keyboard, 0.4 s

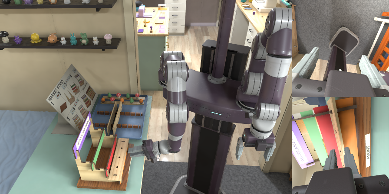R -108 968 855, -95 29 8, 29 96 -3, 20. L 378 742 624, 0 100 0, -100 0 9, 94. Base. Camera 1054, -2 59 81, 100 4 0

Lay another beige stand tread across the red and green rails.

R> d1 r12 w29 k2 l16
